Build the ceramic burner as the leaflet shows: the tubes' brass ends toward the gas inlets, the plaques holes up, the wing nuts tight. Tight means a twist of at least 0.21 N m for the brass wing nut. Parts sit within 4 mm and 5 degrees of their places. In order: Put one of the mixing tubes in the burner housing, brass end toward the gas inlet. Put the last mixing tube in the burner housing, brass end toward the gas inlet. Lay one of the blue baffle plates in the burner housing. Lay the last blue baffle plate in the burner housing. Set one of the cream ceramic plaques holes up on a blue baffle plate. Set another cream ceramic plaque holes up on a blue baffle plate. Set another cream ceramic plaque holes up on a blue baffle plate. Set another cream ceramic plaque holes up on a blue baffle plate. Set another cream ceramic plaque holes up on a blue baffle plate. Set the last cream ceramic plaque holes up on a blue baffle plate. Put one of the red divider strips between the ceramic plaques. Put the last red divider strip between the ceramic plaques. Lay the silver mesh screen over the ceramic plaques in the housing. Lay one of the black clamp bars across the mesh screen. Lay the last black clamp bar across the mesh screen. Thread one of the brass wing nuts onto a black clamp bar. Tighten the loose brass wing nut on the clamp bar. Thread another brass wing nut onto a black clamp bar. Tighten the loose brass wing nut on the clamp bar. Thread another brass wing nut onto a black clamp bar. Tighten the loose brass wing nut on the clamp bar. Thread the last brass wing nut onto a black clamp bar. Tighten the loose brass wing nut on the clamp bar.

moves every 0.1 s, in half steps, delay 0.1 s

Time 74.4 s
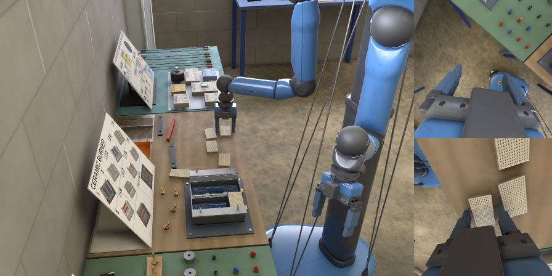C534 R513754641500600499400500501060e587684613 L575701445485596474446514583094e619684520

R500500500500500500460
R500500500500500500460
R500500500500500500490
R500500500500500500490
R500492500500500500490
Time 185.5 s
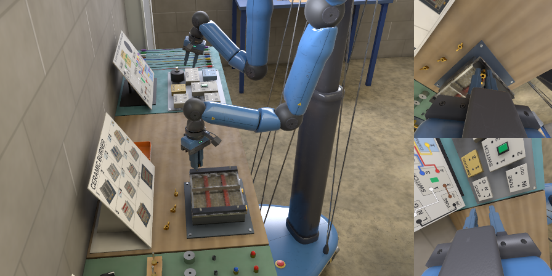C534 R473700702475595516596526493029e545684654 L484729546500600501573500569013e563682553

L500508500
L500510500
L500510500
L502506499
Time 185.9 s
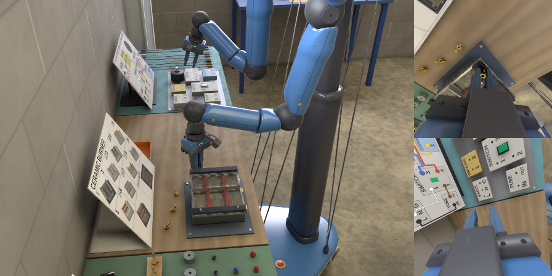C534 R473700702475595516596526493029e545684654 L484731546500600501573500569013e563683553

L502504499
hold
hold
L500502500500524500500
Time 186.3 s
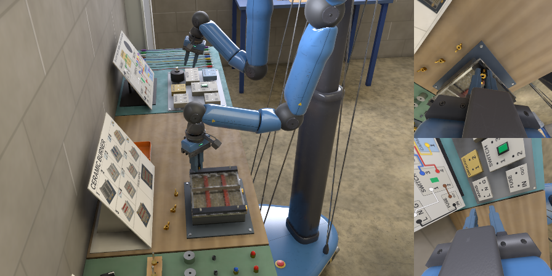C534 R473700702475595516596526493029e545684654 L484732546500600501573500569013e563683553

L500502500500550500500
L500502500500574500500
L500502500500592500500
L500502500500598500500
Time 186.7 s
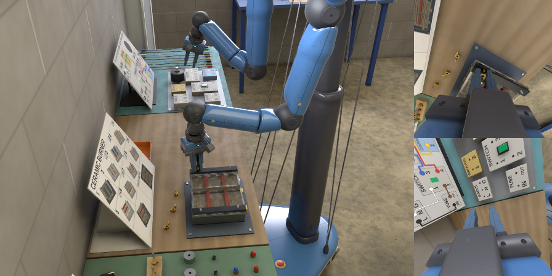C534 R473700702475595516596526493029e545684654 L484732546500600501595500532013e563682553

L500502500500600500500
L500502500500602500500
L500502500500598500500
L500502500500582500500
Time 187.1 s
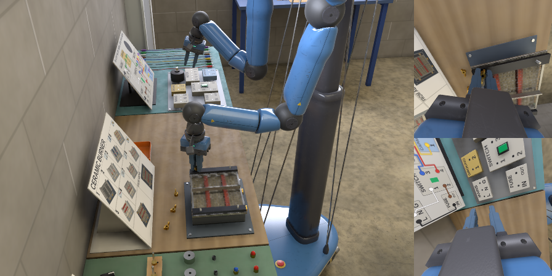C534 R473700702475595516596526493029e545684654 L484732546501600501590500457013e563682553

L500502500500560500527
L500502500500536500500
L500502500500518500500
hold
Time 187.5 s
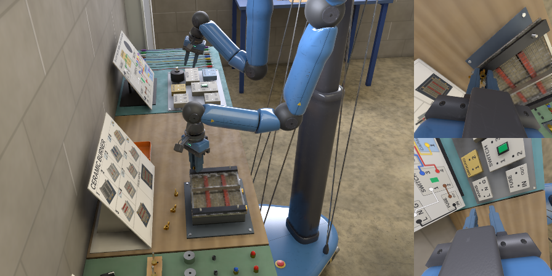C534 R473700702475595516596526493029e545684654 L484732546501600500568500426024e563682553

hold
hold
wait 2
L504496507
L503494510
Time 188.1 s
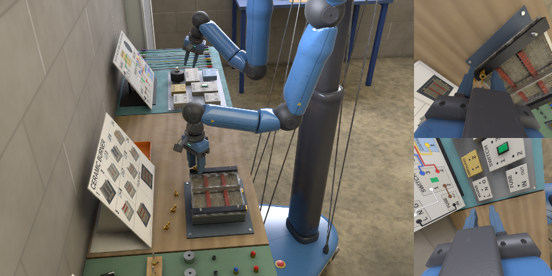C534 R473700702475595516596526493029e545684654 L484732546501600500566500425040e563682553

L487496501500496500500
L468498488500490500500
L460500486500488500500
L462500494500488500500
